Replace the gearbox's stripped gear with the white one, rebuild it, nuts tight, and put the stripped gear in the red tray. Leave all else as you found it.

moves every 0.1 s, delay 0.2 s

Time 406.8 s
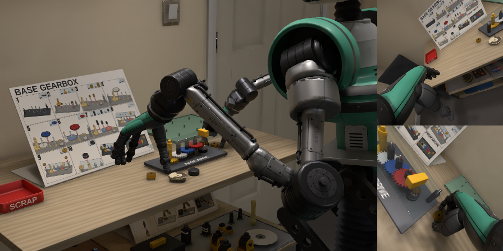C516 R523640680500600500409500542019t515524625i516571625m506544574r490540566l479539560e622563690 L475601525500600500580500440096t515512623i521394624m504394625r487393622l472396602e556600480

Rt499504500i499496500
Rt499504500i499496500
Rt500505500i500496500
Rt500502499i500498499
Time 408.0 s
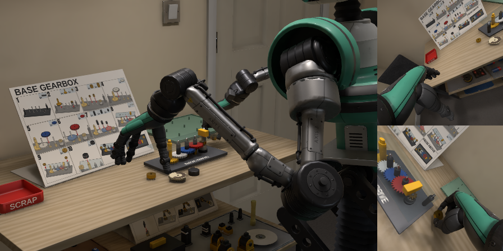C516 R523628680499600500409499542009t515531624i516566625m506544569r490540561l479540555e625558691 L475601525500600500580500440096t515512623i521394624m504394625r487393622l472396602e556600480

R494463495500492500500t502518494m500500497r500501497l500501498e500483502
R494479495499486500500
R494490495499482500500m500500497l500501498
R495497495500480500500
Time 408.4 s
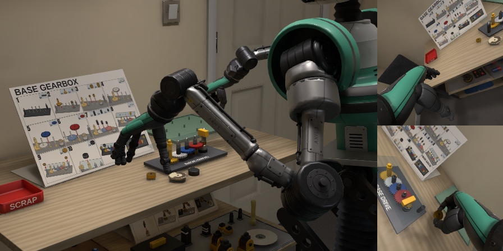C516 R520612678500600500404500529009t515531624i516566625m507544565r490541558l479541553e626552692 L475601525500600500580500440096t515512623i521394624m504394625r487393622l472396602e555600480

R495498494500479500500m500501498r499501499
R494498494500479500500
R493498494500480500500
R493499493500480500500r500501499l500501499
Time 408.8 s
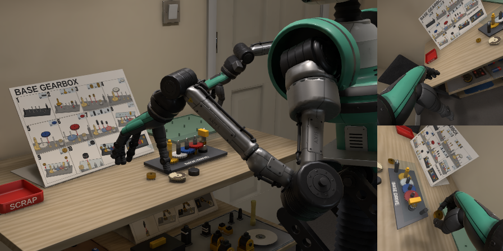C516 R518611676500600500400500503010t515531624i516566625m507545563r490541557l478541552e625552692 L475601525500600500580500440096t515512623i521394624m504394625r487393622l472396602e555600480

R493499493499479500500
R493499494499479500500
R494500494500480501500
R495501495500480501500
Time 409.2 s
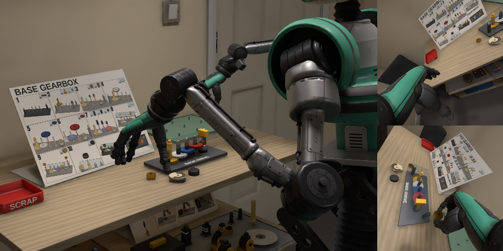C516 R515611673501600499403500474010t515531624i516566625m507545563r490542556l478542551e620553692 L475601525500600500580500440096t515512623i521394624m504394625r487393622l472396602e555600480

R496506495500483500500e488504497
R496515496500491500500e489506497
R498520497500497500500e494506498
R500515499
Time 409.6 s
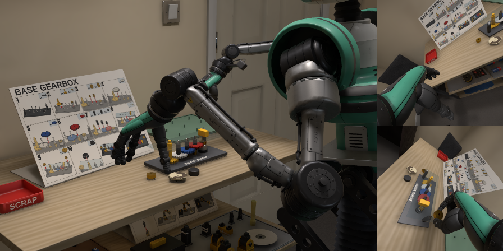C516 R513615671500600500411500454010t515531624i516566625m507545563r490542556l478542551e616555690 L475601525500600500580500440096t515512623i521394624m504394625r487393622l472396602e556599480

hold
hold
hold
R502501500501500502500
R503502500501500503500
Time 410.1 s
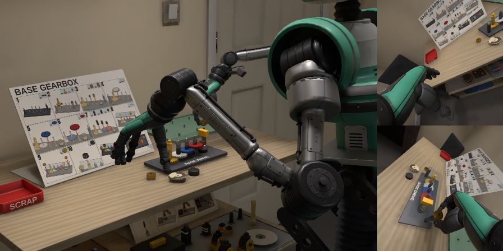C516 R513618671500600500412500453010t515531624i516566625m507545563r490542556l478542551e615556690 L475601525500600500580500440096t515512623i521394624m504394625r487393622l472396602e556600480

R503502500501500502500
hold
hold
hold
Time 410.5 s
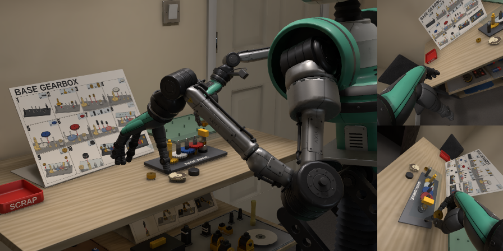C516 R514619671497600501412498453010t515531624i516566625m507545563r490542556l478542551e617557691 L475601525500600500580500440096t515512623i521394624m504394625r487393622l472396602e556600480

hold
R501500500
R501501500
R501503500
R500504500
R500504500
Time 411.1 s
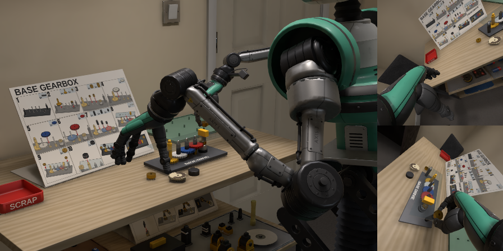C516 R514619671497600501412498453010t515531624i516566625m507545563r490542556l478542551e617557691 L475601525500600500580500440096t515512623i521394624m504394625r487393622l472396602e556600480

R500503500
R500504500
R500500500
hold
